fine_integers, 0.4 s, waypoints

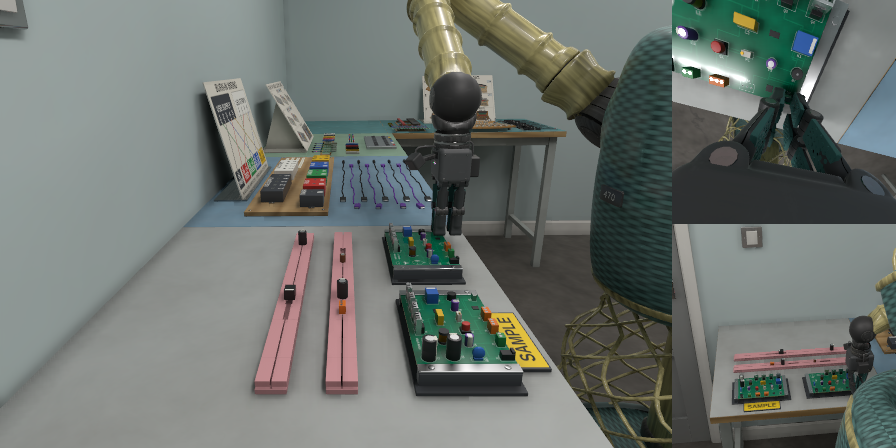R 482 -45 42, 0 0 -100, -6 -100 0, 11. Camera 729 772 327, -5 -95 -32, -100 5 -1
48159,-4469,4215,-31397,976,-30,1108

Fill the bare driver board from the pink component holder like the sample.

48430,-4499,5192,-31458,699,78,1106
